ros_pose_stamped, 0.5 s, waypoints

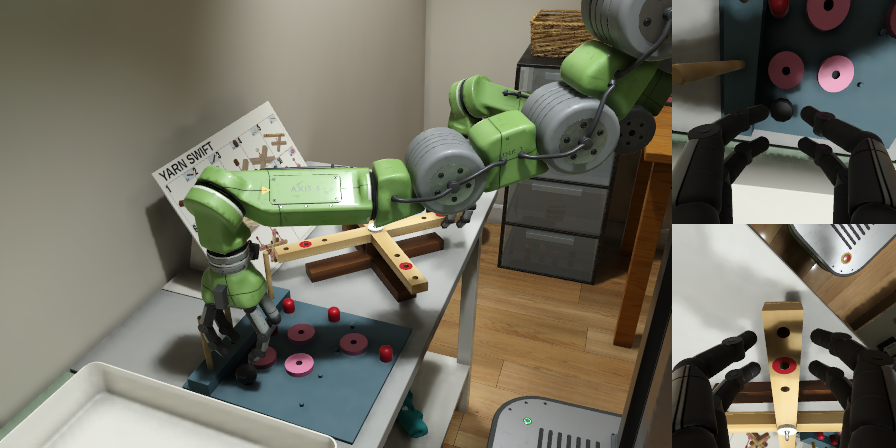R 367 -68 76, 15 13 -98, -65 76 0, 52, tips 18 -34 146, 18 34 147, -18 34 147, -18 -34 146. L 571 441 85, 0 0 -100, -100 -10 0, 30, tips 19 23 146, 18 -23 147, -18 -23 147, -18 23 147. Base. Camera 143 1050 703, 34 -80 -49, -93 -36 -5
right_pose: {position: {x: 0.3673, y: -0.0678, z: 0.0755}, orientation: {x: -0.344, y: 0.934, z: 0.033, w: 0.094}}
right_gripper: {position: 0.0517}
right_thumb: {thumb_x: 0.0182, thumb_y: -0.0337, thumb_z: 0.1463}
right_index: {index_x: 0.0184, index_y: 0.0341, index_z: 0.1466}
right_middle: {middle_x: -0.0184, middle_y: 0.0339, middle_z: 0.1466}
right_ring: {ring_x: -0.0184, ring_y: -0.0336, ring_z: 0.1464}
left_pose: {position: {x: 0.5712, y: 0.4410, z: 0.0847}, orientation: {x: -0.740, y: 0.673, z: 0.002, w: 0.001}}
left_gripper: {position: 0.0304}
left_thumb: {thumb_x: 0.0185, thumb_y: 0.0234, thumb_z: 0.1465}
left_index: {index_x: 0.0184, index_y: -0.0230, index_z: 0.1469}
left_middle: {middle_x: -0.0184, middle_y: -0.0230, middle_z: 0.1465}
left_ring: {ring_x: -0.0184, ring_y: 0.0232, ring_z: 0.1470}
base: {forward: 0.0000, left: 0.0000, turn_left: 0.000}

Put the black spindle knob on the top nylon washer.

right_pose: {position: {x: 0.3674, y: -0.0676, z: 0.0754}, orientation: {x: -0.344, y: 0.934, z: 0.033, w: 0.094}}
right_gripper: {position: 0.0526}
right_thumb: {thumb_x: 0.0182, thumb_y: -0.0338, thumb_z: 0.1463}
right_index: {index_x: 0.0184, index_y: 0.0351, index_z: 0.1466}
right_middle: {middle_x: -0.0184, middle_y: 0.0349, middle_z: 0.1466}
right_ring: {ring_x: -0.0184, ring_y: -0.0346, ring_z: 0.1463}
left_pose: {position: {x: 0.5718, y: 0.4419, z: 0.0258}, orientation: {x: -0.737, y: 0.676, z: -0.002, w: -0.001}}
left_gripper: {position: 0.0306}
left_thumb: {thumb_x: 0.0183, thumb_y: 0.0241, thumb_z: 0.1465}
left_index: {index_x: 0.0184, index_y: -0.0229, index_z: 0.1469}
left_middle: {middle_x: -0.0184, middle_y: -0.0229, middle_z: 0.1471}
base: {forward: 0.0001, left: 0.0000, turn_left: 0.000}
